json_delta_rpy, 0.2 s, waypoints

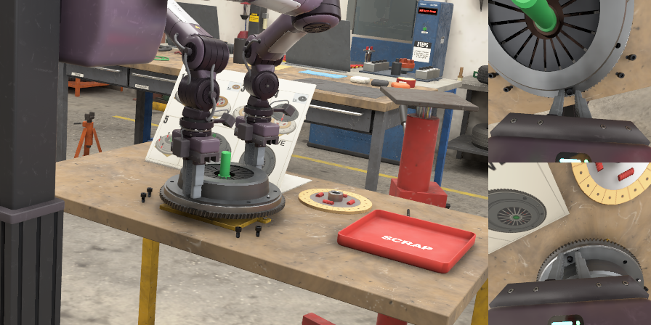R 533 -97 872, 0 0 -100, -34 -94 0, 20. L 289 -97 871, 0 0 -100, -34 -94 0, 20. Base. Camera -870 -909 1296, 83 50 -24, 53 -84 9

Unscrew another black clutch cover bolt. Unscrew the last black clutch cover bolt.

{"right": {"position": {"x": -0.8, "y": -1.7, "z": 0.1}, "rotation": {"roll": 0.0, "pitch": 0.1, "yaw": -18.5}, "grip": 0.00}, "left": {"position": {"x": 1.2, "y": 2.0, "z": 0.4}, "rotation": {"roll": 0.0, "pitch": 0.1, "yaw": -18.5}, "grip": 0.00}}
